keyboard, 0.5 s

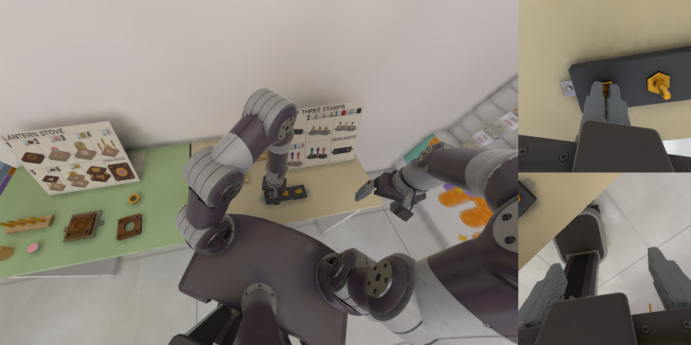R 360 506 190, 0 100 1, 94 1 -33, 94. L 62 738 317, 0 100 1, 99 0 -16, 6. Base. Camera 782, 0 87 50, 100 0 0

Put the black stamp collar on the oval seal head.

L> a7 r27 w9 e2 z16
